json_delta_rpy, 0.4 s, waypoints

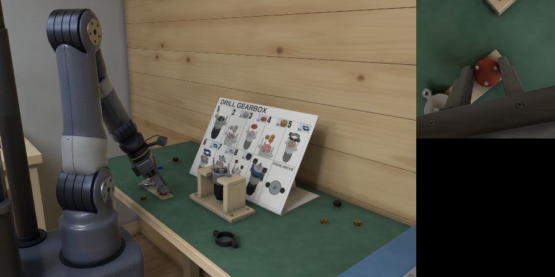R 327 96 30, 45 -21 -87, -42 -91 0, 37. Base. Camera -193 -830 492, 58 77 -28, 80 -60 -1

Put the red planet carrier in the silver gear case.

{"arm": {"position": {"x": -0.2, "y": -0.7, "z": 11.2}, "rotation": {"roll": 0.1, "pitch": 0.0, "yaw": 0.0}, "grip": 0.01}}
